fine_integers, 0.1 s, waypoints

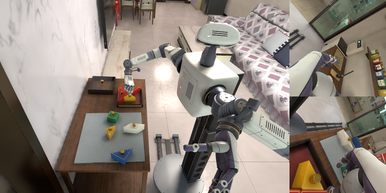R 356 -455 119, 31 11 -95, -17 98 6, 31, tips 15 15 124, 15 79 125, 6 43 73, -10 40 64, -22 39 58. L 399 528 636, 99 11 -7, 13 -92 36, 96, tips 15 12 123, 21 -106 124, 4 -106 125, -13 -107 122, -28 -104 102. Base. Camera 611 708 1048, -25 -73 -63, -96 29 5
35594,-45546,11879,-2294,28080,1177,3092,1486,1501,12430,1495,7872,12533,646,4316,7306,-1000,3953,6446,-2180,3931,5810,39926,52784,63591,21200,5183,20132,9600,1502,1196,12309,2112,-10564,12424,395,-10618,12530,-1256,-10691,12154,-2815,-10438,10222,0,0,0

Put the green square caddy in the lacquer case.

43716,-36851,12475,-1059,28107,1026,3074,1496,1525,12434,1476,7898,12530,646,4317,7357,-999,4052,6567,-2124,3955,5920,40049,52805,63516,21209,5181,20123,9600,1501,1196,12309,2112,-10563,12424,394,-10617,12530,-1257,-10692,12153,-2815,-10437,10222,-1,1,15
